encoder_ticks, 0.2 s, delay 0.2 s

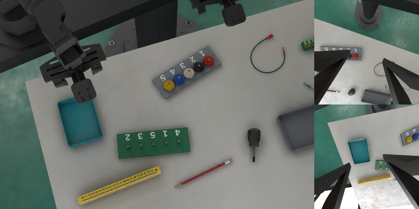R joints 13 0 97 1 83 15, 407 -387 221, 0 2 -100, 4 100 2, 66. L joints 56 43 40 2 99 53, 353 19 176, -5 1 -100, 6 100 0, 66. Camera 951 -413 1416, -31 13 -94, 42 91 -1
2193,2044,3154,2063,2991,2218,66,2687,2532,2505,2073,3178,2651,66

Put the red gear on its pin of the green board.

2196,2044,3154,2063,2986,2218,62,2687,2528,2529,2073,3167,2651,66
